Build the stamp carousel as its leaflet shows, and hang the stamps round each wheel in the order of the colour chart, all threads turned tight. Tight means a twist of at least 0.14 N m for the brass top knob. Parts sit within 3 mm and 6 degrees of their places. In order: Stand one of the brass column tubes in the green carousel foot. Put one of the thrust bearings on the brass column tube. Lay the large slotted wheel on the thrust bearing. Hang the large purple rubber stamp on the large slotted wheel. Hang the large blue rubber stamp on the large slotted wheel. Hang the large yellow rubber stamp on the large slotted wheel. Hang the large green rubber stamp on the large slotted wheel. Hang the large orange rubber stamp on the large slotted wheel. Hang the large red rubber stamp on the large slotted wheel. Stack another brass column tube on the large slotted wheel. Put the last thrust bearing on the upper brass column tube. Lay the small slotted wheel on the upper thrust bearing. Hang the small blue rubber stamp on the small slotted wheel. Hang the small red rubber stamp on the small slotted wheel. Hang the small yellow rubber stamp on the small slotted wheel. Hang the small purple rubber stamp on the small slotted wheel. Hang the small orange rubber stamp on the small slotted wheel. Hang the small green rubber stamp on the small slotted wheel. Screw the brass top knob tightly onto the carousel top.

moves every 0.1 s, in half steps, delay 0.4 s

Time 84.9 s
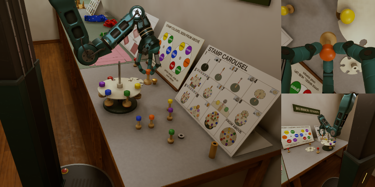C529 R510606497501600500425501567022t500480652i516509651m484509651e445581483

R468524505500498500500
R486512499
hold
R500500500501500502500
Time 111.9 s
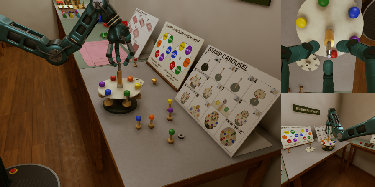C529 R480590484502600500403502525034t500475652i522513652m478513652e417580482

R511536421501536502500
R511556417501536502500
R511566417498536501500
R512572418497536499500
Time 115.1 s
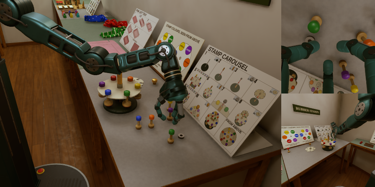C529 R534625432499600501456499590034t500475652i522513652m478513652e460581459

hold
hold
hold
hold
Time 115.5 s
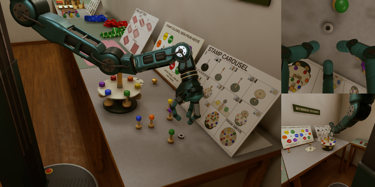C529 R545626433499600501455499589034t500475652i522513652m478513652e473580460

hold
hold
hold
hold
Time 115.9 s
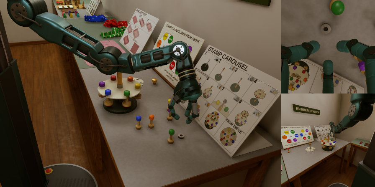C529 R544625433500600501455499589034t500475652i522513652m478513652e473581460

R502504499
R499516494
R496528489
R493538484
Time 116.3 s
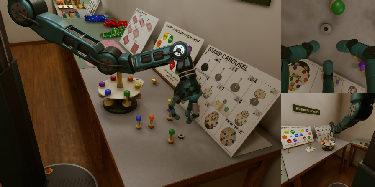C529 R544625432500600501455499589034t500475652i522513652m478513652e473581460

R493544484500502500500
R494540485
R496534486
R498534492
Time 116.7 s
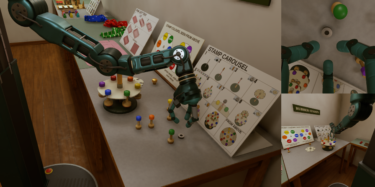C529 R544629431500600501455499589034t500475652i522513652m478513652e472582459

R499536498t500502500i498499500m502499500
R500528500t500504500i496498500m507496500
R500518500t500504500m504498500
Rt500504500i496498500m504498500
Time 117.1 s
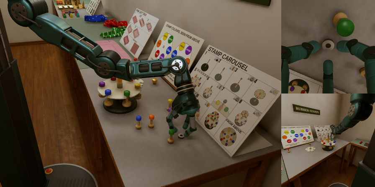C529 R542636428499600501456499590034t500475652i522513652m478513652e471583458

Rt500504500i496498500m504498500
Rt500504500i496498500
Rt500500499i499499499m501499499
Rt500503498i495497497m505497497
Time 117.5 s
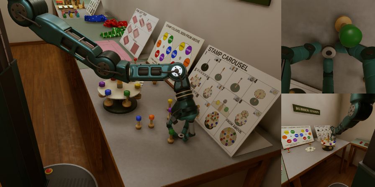C529 R542642428500600501456499590026t500479652i519511652m482510652e470584458

Ri494497497m506497497
Rt500504499
R500496500e500494500
R500486500e500484500
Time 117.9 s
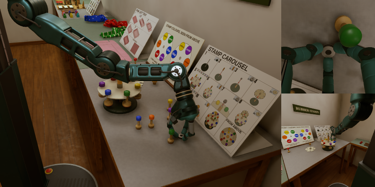C529 R542642428500600501456499590021t500481652i516509652m484509652e470584458

R500470500e500470500
R500458500e500460500
R500448500e500456500
R500448500e500458500
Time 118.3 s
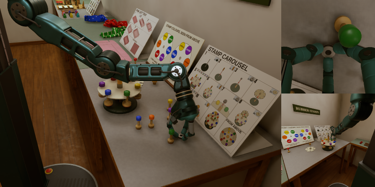C529 R542642428499600501456499590019t500482652i516509652m485509652e470584458

R500452500e500460500
R500458500e500460500
R500462500e500460500
R500460500e500460500
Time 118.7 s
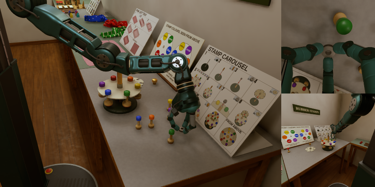C529 R542632428500600501456499590019t500482652i516509652m485509652e470576458

R500462500e500462500
R500462500e500462500
R500462500e500462500
R500462500e500462500
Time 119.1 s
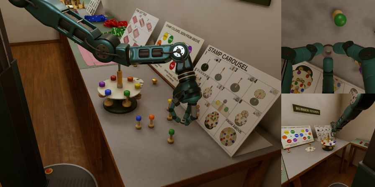C529 R542623428499600501456499590019t500482652i516509652m485509652e470567458

R500462500e500462500
R498464501e498462501
R498460501e498460501
R501458502e500458500
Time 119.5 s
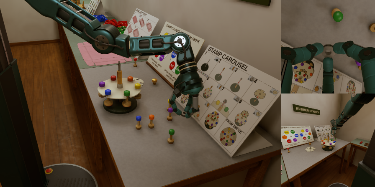C529 R542616428499600501456499590019t500482652i516509652m485509652e470559458

R501460502e500458500
R500464500e500458500
R500470500e500458500
R500482500e500472500
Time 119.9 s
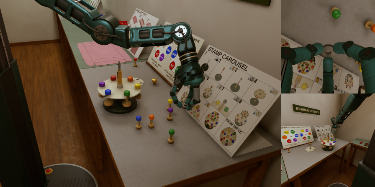C529 R542606428500600501456499590019t500482652i516509652m485509652e470551458

Re500490500
hold
hold
hold
